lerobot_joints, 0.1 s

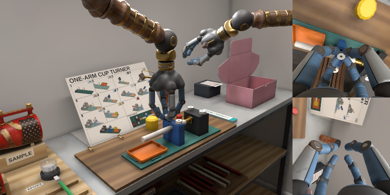R joints 82 57 -117 125 9 -48 91, 680 -239 291, 79 21 -57, 59 -51 63, 34, tips 0 -27 179, 26 0 178, 0 27 179, -26 0 178. L joints 26 77 -124 104 66 -62 -119, 542 44 125, 0 0 -100, 90 -45 0, 19, tips 0 19 177, 19 1 177, 0 -20 178, -19 1 178. Torso joints 563. Base. Camera -145 686 515, 74 -59 -32, -63 -77 -5
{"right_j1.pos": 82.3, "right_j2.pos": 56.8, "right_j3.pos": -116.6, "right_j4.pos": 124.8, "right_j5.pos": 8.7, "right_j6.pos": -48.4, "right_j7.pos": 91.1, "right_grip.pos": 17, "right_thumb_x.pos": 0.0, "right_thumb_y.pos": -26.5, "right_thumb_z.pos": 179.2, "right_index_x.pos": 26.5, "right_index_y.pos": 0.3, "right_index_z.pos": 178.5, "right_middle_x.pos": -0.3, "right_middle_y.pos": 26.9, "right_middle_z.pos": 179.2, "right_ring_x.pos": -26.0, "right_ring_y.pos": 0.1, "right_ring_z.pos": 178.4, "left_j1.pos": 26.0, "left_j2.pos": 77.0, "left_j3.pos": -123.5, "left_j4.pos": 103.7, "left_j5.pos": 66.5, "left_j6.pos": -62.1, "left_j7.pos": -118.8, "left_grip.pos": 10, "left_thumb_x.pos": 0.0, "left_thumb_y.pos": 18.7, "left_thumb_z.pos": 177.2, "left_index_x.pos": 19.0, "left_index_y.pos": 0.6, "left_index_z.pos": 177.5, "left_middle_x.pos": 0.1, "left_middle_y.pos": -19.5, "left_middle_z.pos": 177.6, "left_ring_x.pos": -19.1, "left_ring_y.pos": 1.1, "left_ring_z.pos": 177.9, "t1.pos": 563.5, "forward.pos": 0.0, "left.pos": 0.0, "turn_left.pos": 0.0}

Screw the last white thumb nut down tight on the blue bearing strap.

{"right_j1.pos": 82.3, "right_j2.pos": 56.8, "right_j3.pos": -116.6, "right_j4.pos": 124.8, "right_j5.pos": 8.7, "right_j6.pos": -48.3, "right_j7.pos": 91.1, "right_grip.pos": 17, "right_thumb_x.pos": 0.0, "right_thumb_y.pos": -26.4, "right_thumb_z.pos": 179.2, "right_index_x.pos": 26.6, "right_index_y.pos": 0.3, "right_index_z.pos": 178.4, "right_middle_x.pos": -0.3, "right_middle_y.pos": 26.8, "right_middle_z.pos": 179.2, "right_ring_x.pos": -26.1, "right_ring_y.pos": 0.0, "right_ring_z.pos": 178.4, "left_j1.pos": 24.1, "left_j2.pos": 80.0, "left_j3.pos": -126.0, "left_j4.pos": 103.7, "left_j5.pos": 68.4, "left_j6.pos": -58.7, "left_j7.pos": -141.7, "left_grip.pos": 2, "left_thumb_x.pos": 0.0, "left_thumb_y.pos": 8.6, "left_thumb_z.pos": 171.3, "left_index_x.pos": 2.6, "left_index_y.pos": 1.2, "left_index_z.pos": 168.4, "left_middle_x.pos": 0.3, "left_middle_y.pos": -2.5, "left_middle_z.pos": 167.7, "left_ring_x.pos": -1.3, "left_ring_y.pos": -1.1, "left_ring_z.pos": 167.9, "t1.pos": 563.6, "forward.pos": 0.0, "left.pos": -0.1, "turn_left.pos": 0.0}
